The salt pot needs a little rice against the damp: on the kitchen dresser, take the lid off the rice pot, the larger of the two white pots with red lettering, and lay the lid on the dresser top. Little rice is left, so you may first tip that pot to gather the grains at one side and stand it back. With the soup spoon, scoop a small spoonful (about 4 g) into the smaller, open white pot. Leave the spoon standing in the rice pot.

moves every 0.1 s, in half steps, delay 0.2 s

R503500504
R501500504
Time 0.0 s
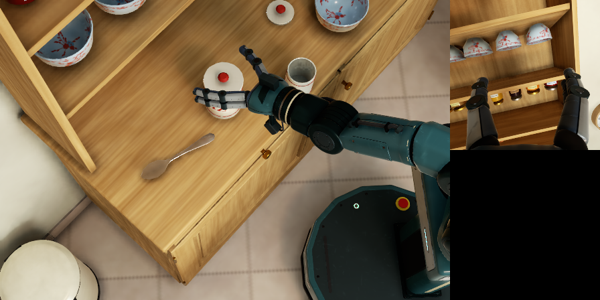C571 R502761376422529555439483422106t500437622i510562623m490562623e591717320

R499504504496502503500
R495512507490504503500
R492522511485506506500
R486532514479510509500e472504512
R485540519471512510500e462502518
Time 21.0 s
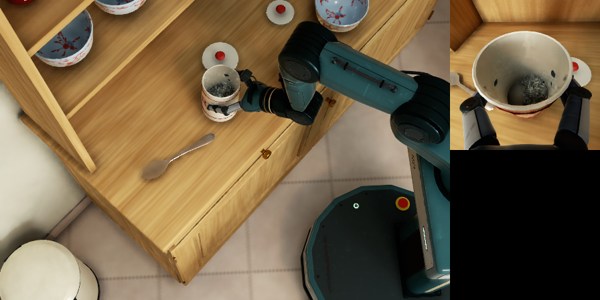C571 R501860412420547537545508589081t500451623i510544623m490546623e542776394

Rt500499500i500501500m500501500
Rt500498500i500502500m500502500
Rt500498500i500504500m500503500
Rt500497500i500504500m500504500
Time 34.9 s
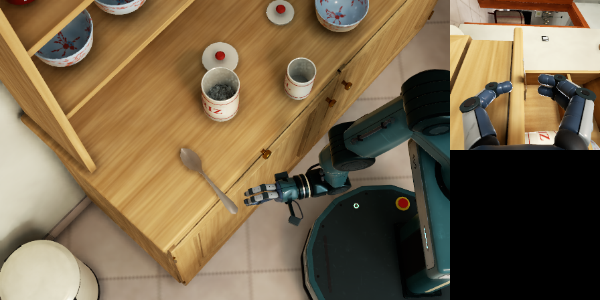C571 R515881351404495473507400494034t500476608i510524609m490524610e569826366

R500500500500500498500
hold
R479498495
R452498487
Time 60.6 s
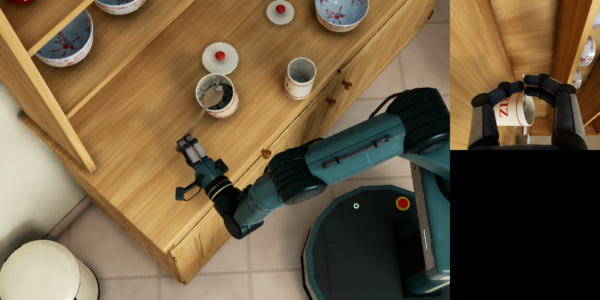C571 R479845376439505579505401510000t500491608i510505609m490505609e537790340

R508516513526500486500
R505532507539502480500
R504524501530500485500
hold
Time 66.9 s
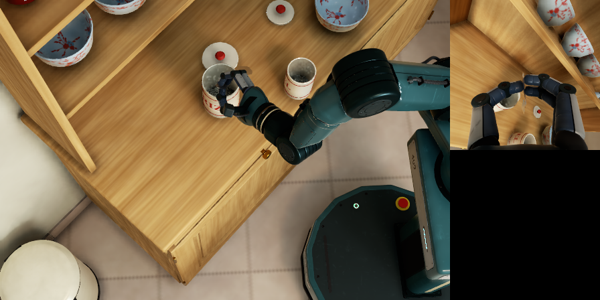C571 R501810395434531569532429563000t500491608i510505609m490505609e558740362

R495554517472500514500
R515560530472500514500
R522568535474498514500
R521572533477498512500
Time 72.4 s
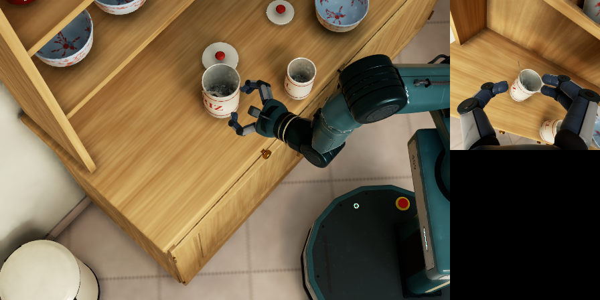C571 R509821389429540558541457580044t500470609i510528609m490528609e562743361

hold
hold
hold
hold
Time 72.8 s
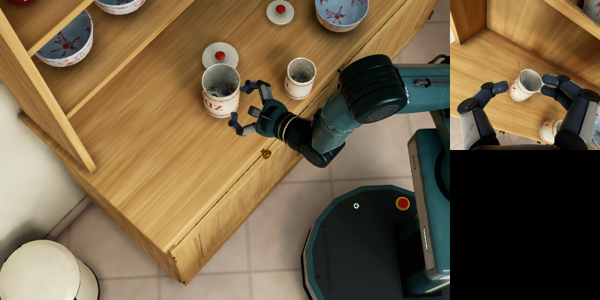C571 R509821389429540558541457580044t500470609i510528609m490528609e562743361

hold
hold
hold
hold
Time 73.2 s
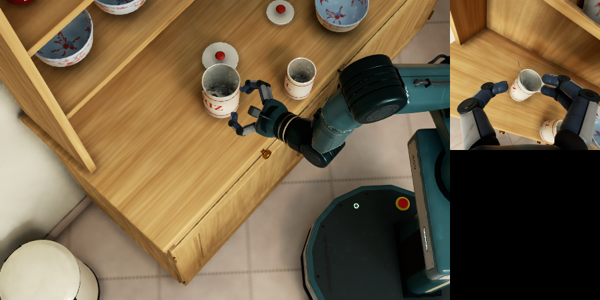C571 R509821389429540558541457580044t500470609i510528609m490528609e562743361

done
